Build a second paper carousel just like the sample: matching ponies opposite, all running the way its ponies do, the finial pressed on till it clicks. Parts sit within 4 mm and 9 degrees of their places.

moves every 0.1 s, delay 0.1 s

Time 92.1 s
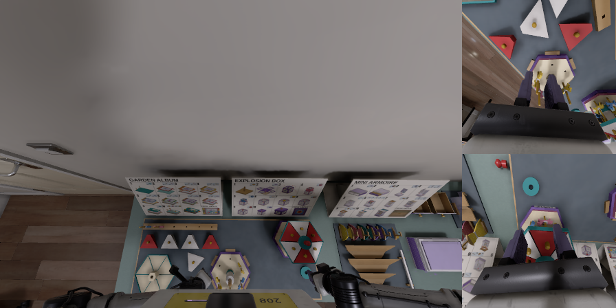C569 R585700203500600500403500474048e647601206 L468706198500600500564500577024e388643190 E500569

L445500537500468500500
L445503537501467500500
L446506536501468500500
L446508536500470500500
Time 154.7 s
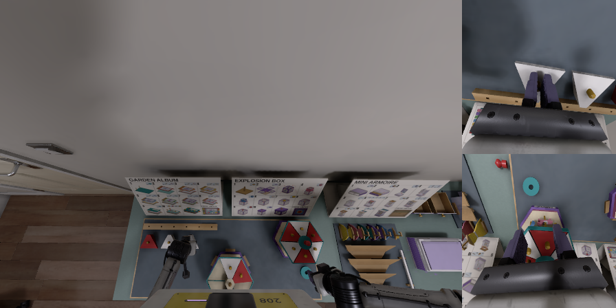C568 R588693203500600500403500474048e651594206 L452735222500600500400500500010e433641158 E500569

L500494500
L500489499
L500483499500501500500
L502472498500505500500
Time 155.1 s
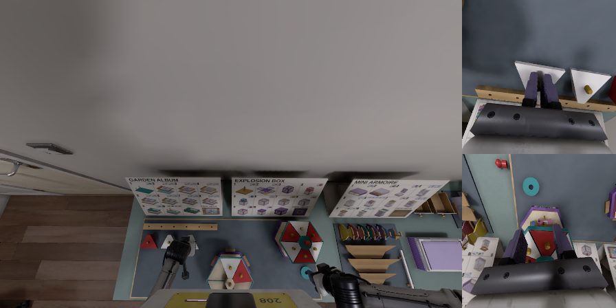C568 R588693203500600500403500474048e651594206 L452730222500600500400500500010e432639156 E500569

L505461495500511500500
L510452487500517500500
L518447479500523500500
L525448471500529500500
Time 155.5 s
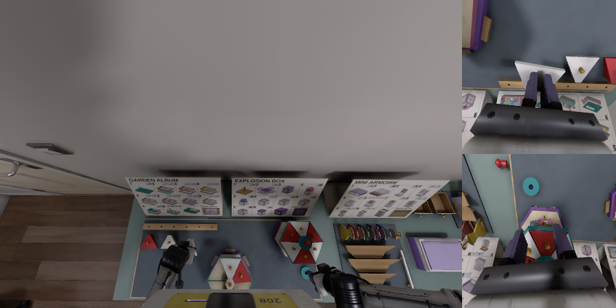C568 R588693203500600500403500474048e651594206 L455713218500600500402500519010e427634150 E500569

L531452466500533500500
L535460461500534500500
L538466457499533500500
L541474455499530500500
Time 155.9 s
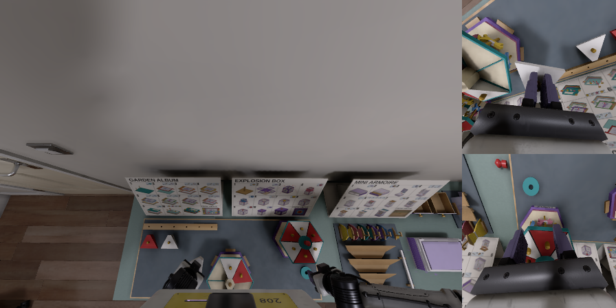C568 R588693203500600500403500474048e651594206 L469694203500600501422499562010e420625143 E500569

L542482456500526499500
L537496464500520499500
L529509475500514500500
L518516489500507500500
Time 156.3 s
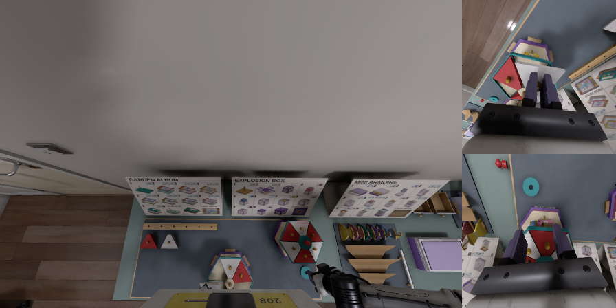C569 R588693203500600500403500474048e651594206 L486690185500600500450500586010e423621138 E500569

L508517498
L502514501
L501510502
L501506501
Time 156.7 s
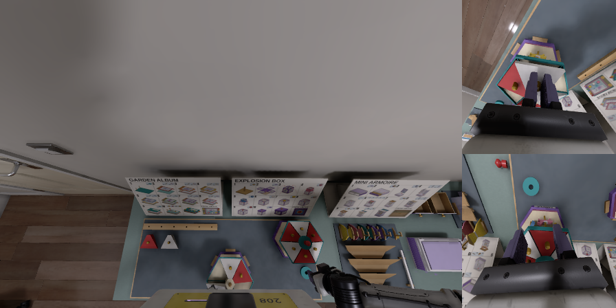C568 R588693203500600500403500474048e651594206 L489696185500600500451500587010e425624140 E500569

L501503500
hold
L500501500
hold
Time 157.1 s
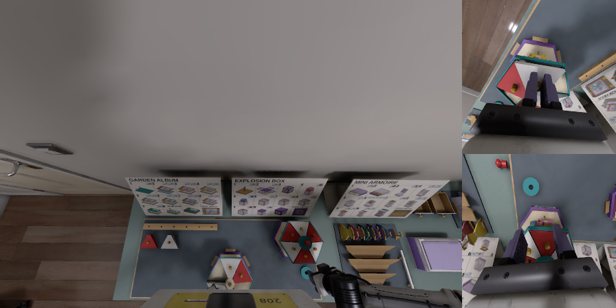C569 R588693203500600500403500474048e651594206 L489696185500600500451500587010e425624140 E500569

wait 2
L500501501
L500503501
L500504501
L500505500
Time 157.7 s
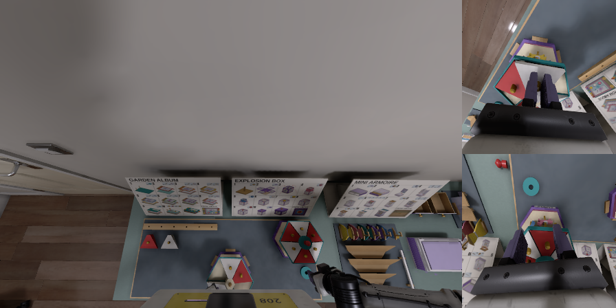C569 R588693203500600500403500474048e651594206 L489697185500600500451500587010e426624140 E500569

L501505500
L501504501
L500503500
L500504500
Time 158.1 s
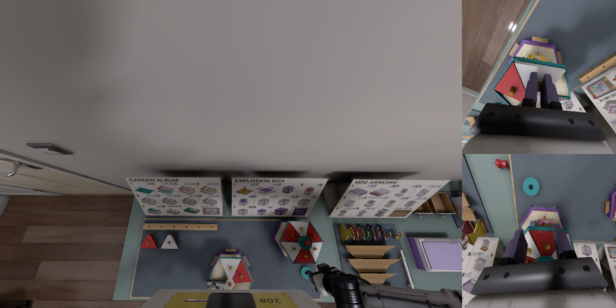C568 R588693203500600500403500474048e651594206 L489699185500600500451500587010e426625141 E500569

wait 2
L499500500
L499497500
L499494500
L499493500
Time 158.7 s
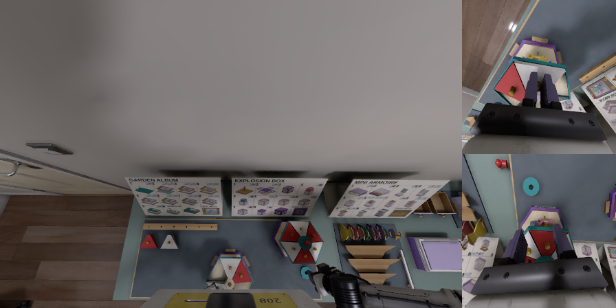C568 R588693203500600500403500474048e650594206 L489698185500600500451500587010e425625140 E500569

hold
L500498500
hold
hold
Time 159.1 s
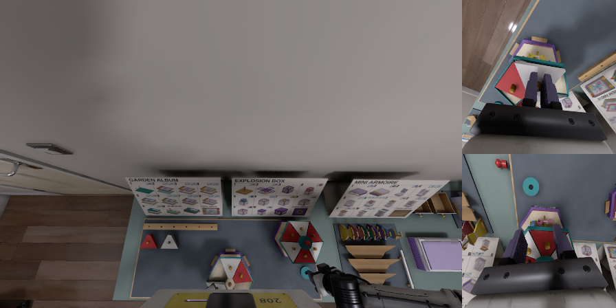C568 R588693203500600500403500474048e651594206 L488697185500600500451500587010e425624140 E500569

hold
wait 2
L501501500501500498500
L503501500502500496500
L502502500
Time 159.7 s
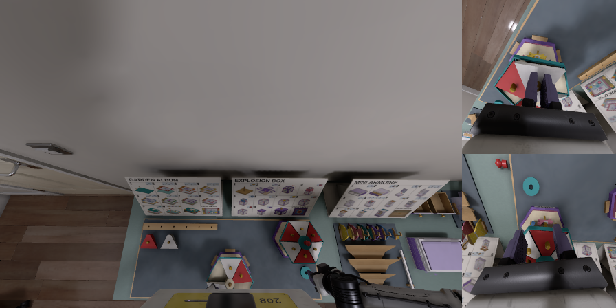C568 R588693203500600500403500474048e650594206 L489697185502600501451500587010e425624140 E500569

L501503500
L500505501
L500505501
L500505500
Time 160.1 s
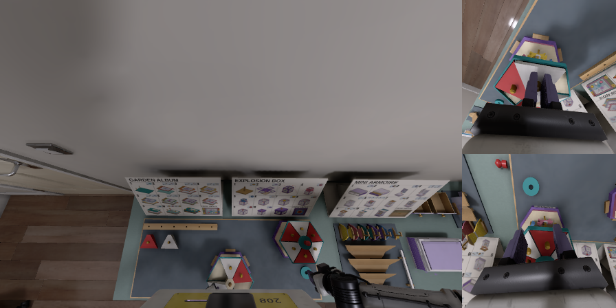C569 R588693203500600500403500474048e651594206 L489698185503600502451500587010e424624141 E500569

L500504500
L500503500
L500503500
hold
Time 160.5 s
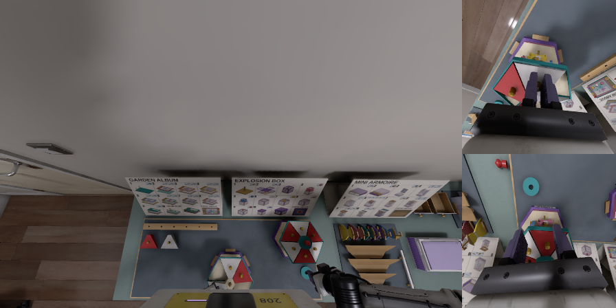C568 R588693203500600500403500474048e651594206 L489700185503600502451500587010e424625141 E500569

hold
hold
L500500500500500499518
hold
hold
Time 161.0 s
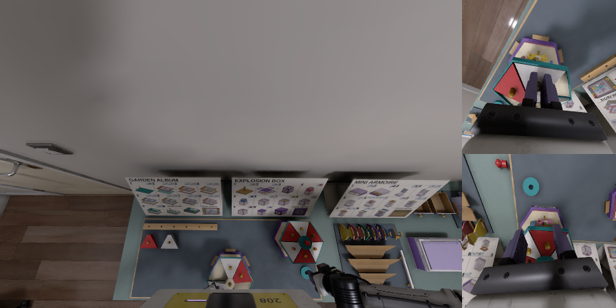C568 R588693203500600500403500474048e651594206 L489700185504600502451500587010e424625141 E500569

hold
hold
L500500500
L500498500
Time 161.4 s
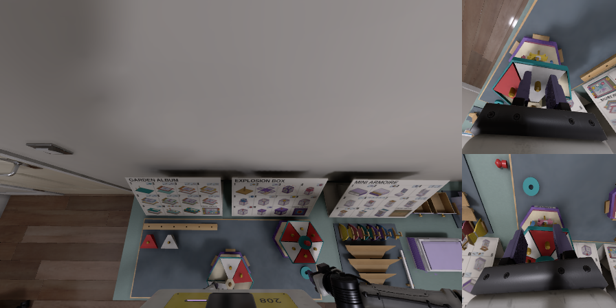C568 R588693203500600500403500474048e651594206 L489700185504600502451500587028e424625141 E500569

L500495500
L499488501e496497499
L497479502e494494497
L486475506e486492497
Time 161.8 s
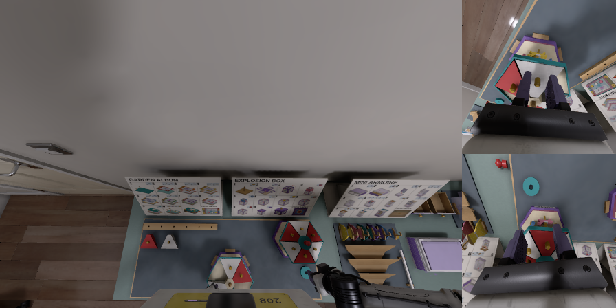C569 R588693203500600500403500474048e650594206 L489696186504600502451500587028e423624141 E500569

L471477513e474492502
L458489521500500501504
L451505525
L450518525500494500500
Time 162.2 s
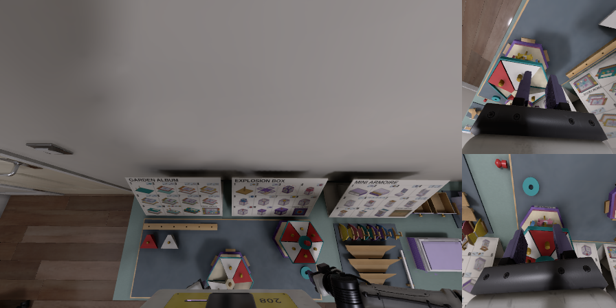C569 R588693203500600500403500474048e651594206 L475689192504600502451500587028e413621142 E500569

L450525525500485500500
L452529524500476501500
L452533524499468502500
L453535523499462502500
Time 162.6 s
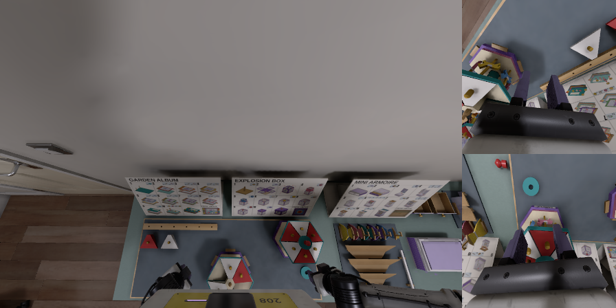C568 R588693203500600500403500474048e651594206 L454700203503600502430500571032e401620148 E500569

L453537523499459501500
L456537522498461501500
L459537521498467501500
L467533517499476501500
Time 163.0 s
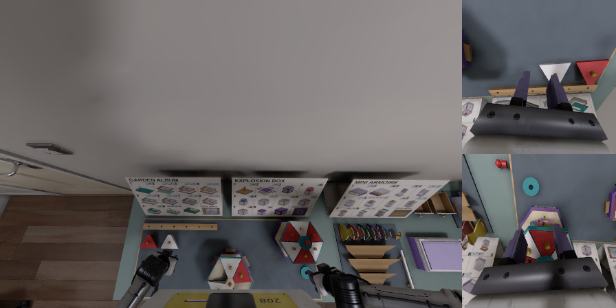C569 R588693203500600500403500474048e651594206 L434717212500600500402500521032e405624150 E500569

L477526511500486500500
L487517506500492500500
L495508502
L500503500
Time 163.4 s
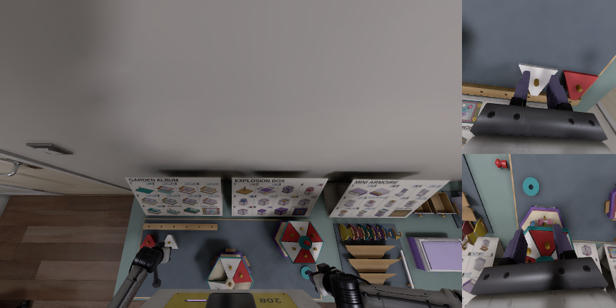C568 R588693203500600500403500474048e651594206 L425727217500600500400500500032e407630155 E500569

hold
L500500500
hold
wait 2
L500502507
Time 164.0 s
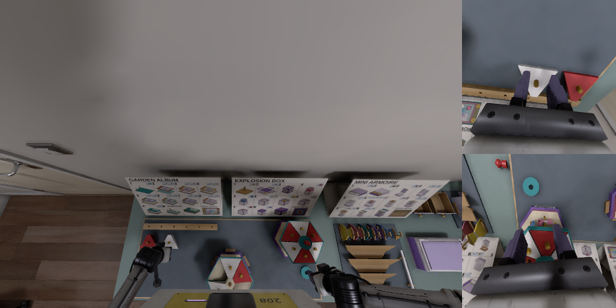C569 R588693203500600500403500474048e651594206 L425727216500600500400500501032e408630155 E500569

L500506513
L500511514
L500514509
L501513505
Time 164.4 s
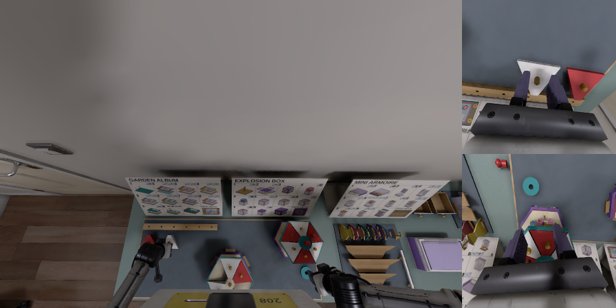C568 R588693203500600500403500474048e651594206 L425730221500600500400500501032e408633158 E500569

L501510502
L500506500
L499504500
hold
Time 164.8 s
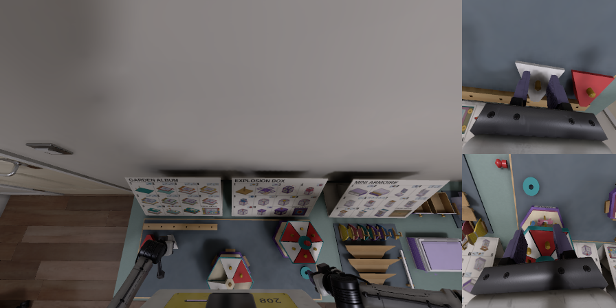C568 R588693203500600500403500474048e650594206 L425734222500600500400500501032e410635161 E500569

hold
L500500500500499500468
hold
hold
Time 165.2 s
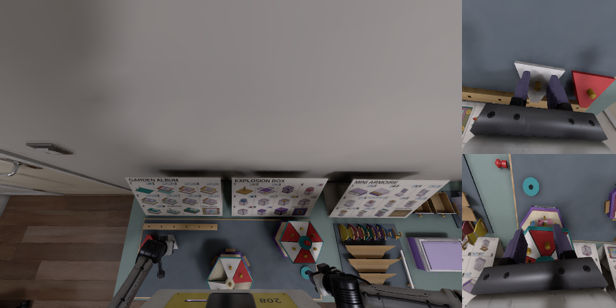C569 R588693203500600500403500474048e651594206 L425735222500600500400500500032e410636161 E500569

hold
hold
hold
hold
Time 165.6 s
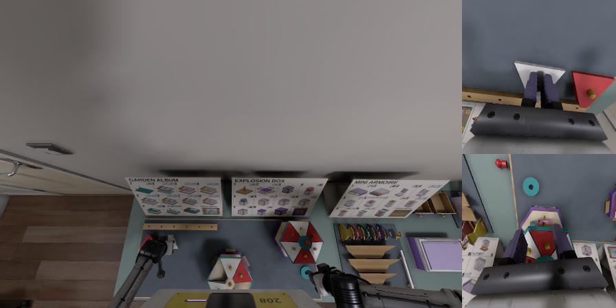C568 R588693203500600500403500474048e651594206 L425735222500600500400500500010e410636161 E500569

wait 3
L500498500
L500494500
L500489500
L501484499
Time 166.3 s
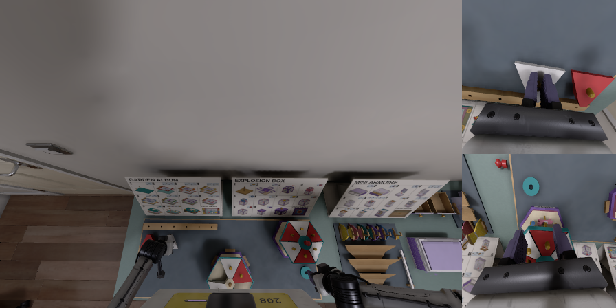C568 R588693203500600500403500474048e651594206 L425733222500600500400500500010e409635160 E500569

L506475497
L514467494
L526461489
L536459484
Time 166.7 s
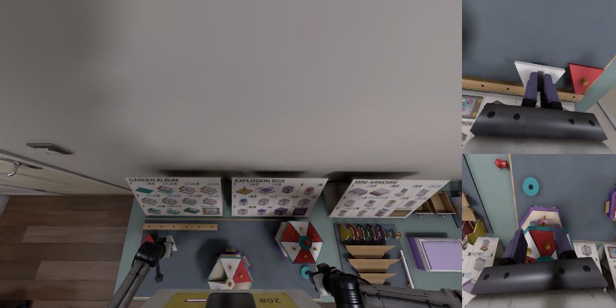C568 R588693203500600500403500474048e651594206 L428723221500600500400500500010e409631156 E500569

L544460481
L547463481
L548466481500498500500
L549467479500494500500
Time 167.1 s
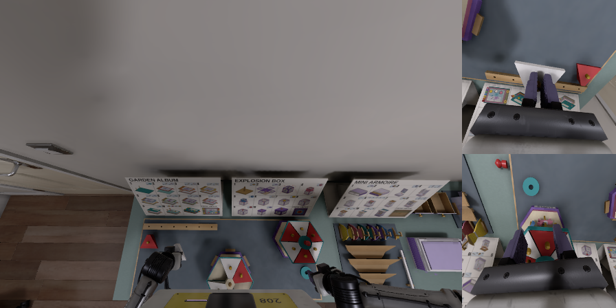C569 R588693203500600500403500474048e651594206 L445706214500600500400500500010e417626145 E500569

L551469478500488500500
L552471479500483500500
L553474479500479500500
L553476478500475500500e546476481
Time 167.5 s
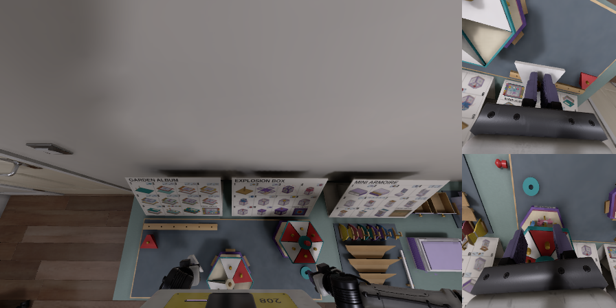C569 R588693203500600500403500474048e651594206 L467692205500600500401500484010e437619133 E500569

L554478478500472500500e524483489
L553480478500471500500e513490495
L555484477500471499500e511496499
L556490477500472499500e510504503
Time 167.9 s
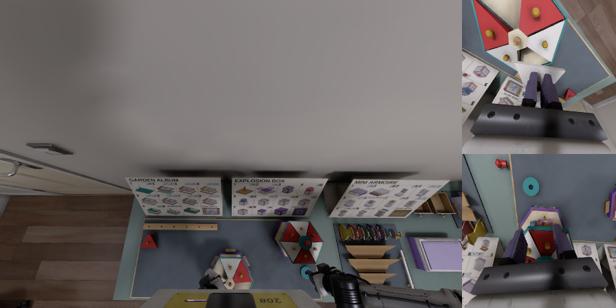C569 R585700203500600500403500474048e647601206 L487690195500600500416500446010e448618127 E500569

L554500478500476500500e510512509
L549511480500480500500e509519514
L534523486500485499500e502525518
L517531493500489499500e499523517
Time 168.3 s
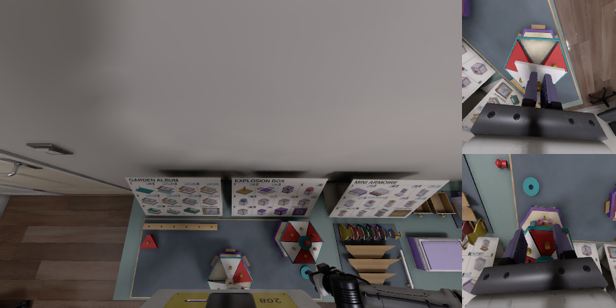C569 R585700203500600500403500474048e647601206 L512690185499600501443500418010e453625133 E500569

L504529498499494499500e498515512
L499522501e498509508
L497515502e497506505
L497511501500500500500
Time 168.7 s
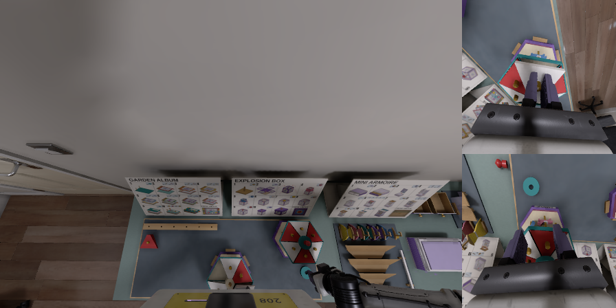C568 R588693203500600500403500474048e650594206 L518693184500600500449500414010e456622136 E500569

L498507500
hold
L500501501
hold
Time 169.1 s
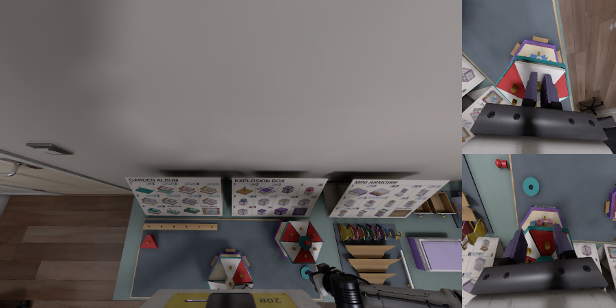C568 R588693203500600500403500474048e650594206 L517696184500600500449500414010e455624137 E500569

hold
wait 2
L499502500
L499504499
L499505499
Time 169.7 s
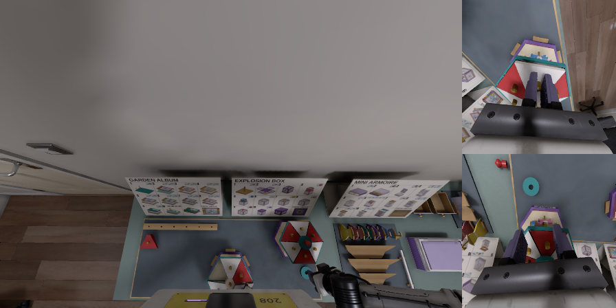C568 R588693203500600500403500474048e650594206 L517697185500600500449500414010e455624138 E500569

L500505500
L500504501
L500504500
L500503500
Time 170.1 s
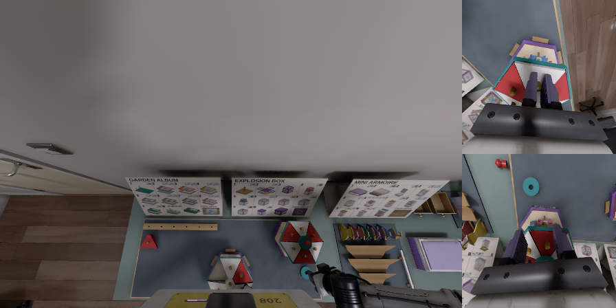C568 R588693203500600500403500474048e650594206 L516699185500600500449500414010e455624138 E500569

L500502500
hold
hold
hold
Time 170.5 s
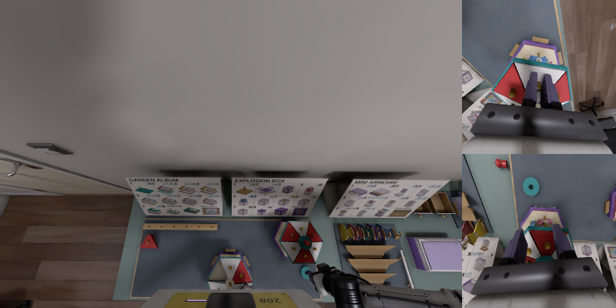C568 R588693203500600500403500474048e650594206 L516700185500600500449500414010e455625139 E500569

L500500500500500500518
hold
hold
hold
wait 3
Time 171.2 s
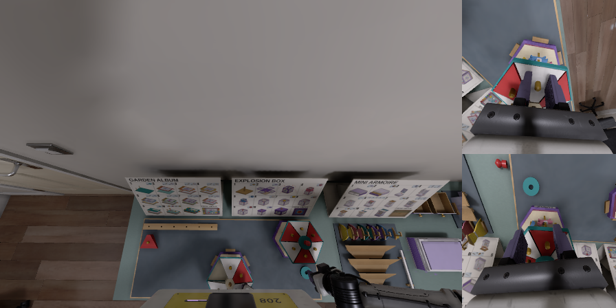C568 R588693203500600500403500474048e650594206 L516700185500600500449500414028e455625139 E500569

hold
L500499500
L500495500
L499488500500501500500
L496481501500503500500
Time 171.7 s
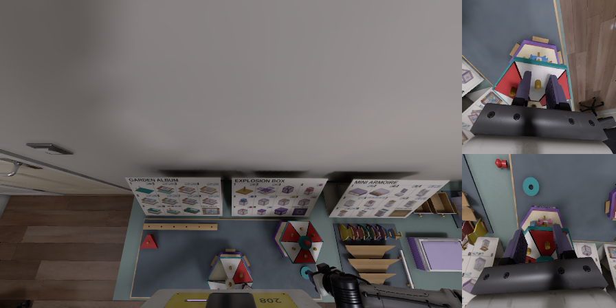C568 R588693203500600500403500474048e650594206 L516698185500600500449500414028e455624138 E500569

L485475504500504500500e485495494
L469472509500506500500e472496494
L454478512500509501500e461498497
L445487515500510501500e453501502
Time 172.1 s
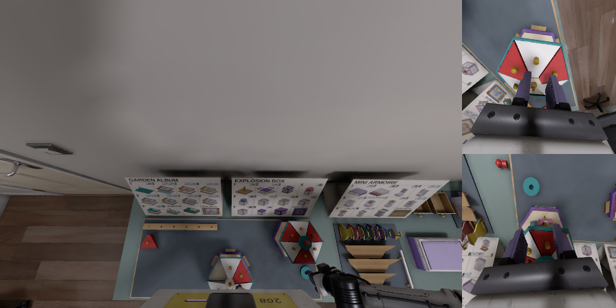C568 R588693203500600500403500474048e650594206 L507688187501600500443500418028e449622136 E500569

L442496517500511500503e447503508
L441503517500513500500e443503514
L442507516500514500500e441502519
L442510516500515500500e440499523
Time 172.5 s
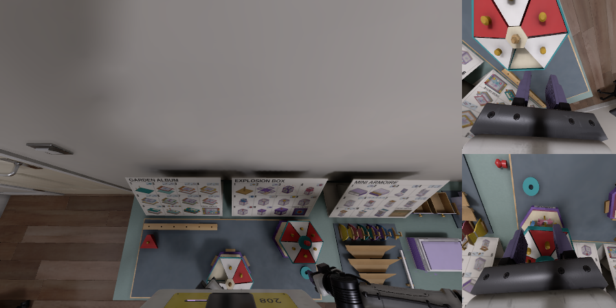C569 R588693203500600500403500474048e650594206 L482687194501600500429500430031e427623139 E500569

L442512516500516501500e439495527
L443514516500516501500e440491531
L444516516500517500500
L444518516500517500500
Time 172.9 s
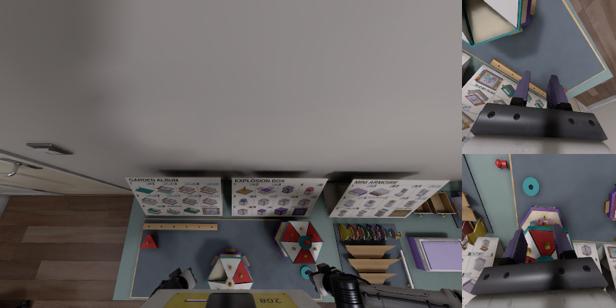C569 R588693203500600500403500474048e650594206 L458692201500600500414500449031e400621150 E500569

L444519515500516500500
L445521515500516500500
L446523515500515500500
L446524515500514500500e468481535
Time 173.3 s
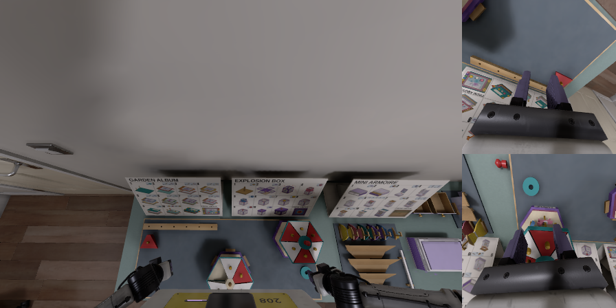C569 R588693203500600500403500474048e650594206 L431702208500600500403500474031e375611168 E500569

L447526514500513500500e475485532
L449529514500511500500e483490527
L453532513500510500500e490498523
L458534511500509500500e496505519
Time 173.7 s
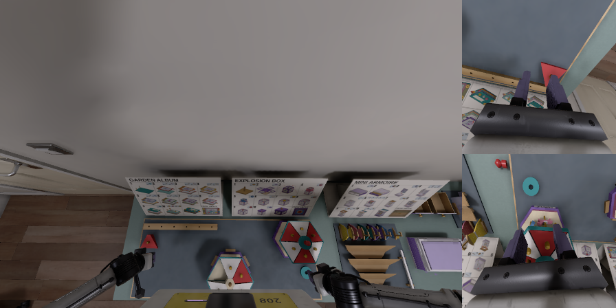C569 R588693203500600500403500474048e651594206 L411713213500600500401500490031e368606178 E500569

L468532508500507500500
L482526505500505500500
L493518502
L498509500500501501500
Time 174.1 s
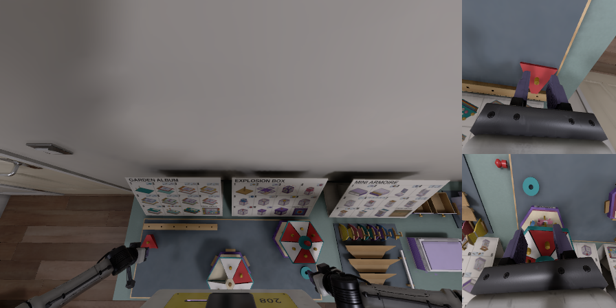C568 R588693203500600500403500474048e651594206 L400725216500600500400500499031e368610184 E500569

L500504500
hold
hold
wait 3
L500502507
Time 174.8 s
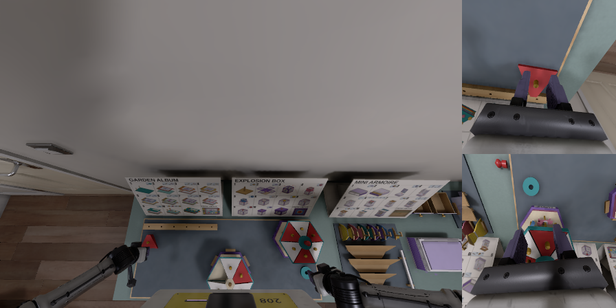C568 R588693203500600500403500474048e651594206 L399727216500600500400500500031e369612184 E500569

L500505513
L500510515
L500514511
L500513505
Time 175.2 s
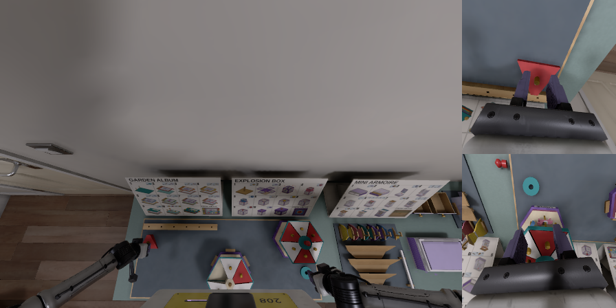C568 R588693203500600500403500474048e651594206 L399730221500600500400500499031e372616187 E500569

L500510502
L500507500
L500504500
L500502500
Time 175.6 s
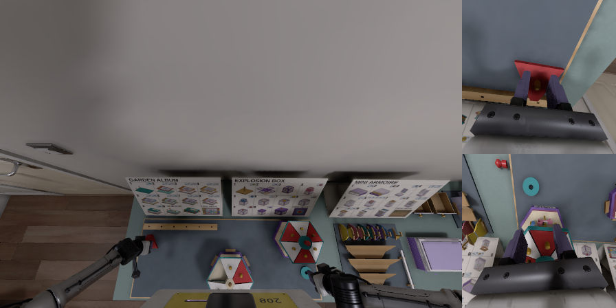C569 R588693203500600500403500474048e651594206 L399734222500600500400500499031e373618188 E500569

hold
L500500500
L500500500500500500469
hold
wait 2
